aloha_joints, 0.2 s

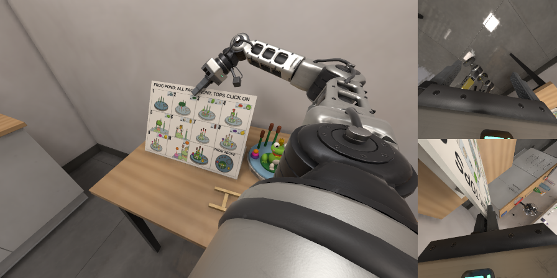R joints 89 91 -78 83 -52 72 -15, 451 -468 250, 52 53 -67, -23 84 49, 3. L joints 100 71 -89 115 -83 98 -91, 380 310 187, 0 0 -100, 70 -71 0, 110. Torso joints 381. Base. Head -53 39. Camera 91 -68 464, 46 -62 -63, -80 -60 0
[1.745, 1.242, -1.557, 2.016, -1.445, 1.705, -1.581, 1.00, 1.551, 1.585, -1.368, 1.448, -0.909, 1.255, -0.262, 0.03, 0.381, 0.000, 0.000, 0.000, -0.926, 0.687]

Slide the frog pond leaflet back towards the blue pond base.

[1.745, 1.243, -1.557, 2.016, -1.445, 1.705, -1.581, 1.00, 1.548, 1.592, -1.370, 1.455, -0.899, 1.246, -0.268, 0.39, 0.381, 0.000, 0.000, 0.000, -0.924, 0.688]
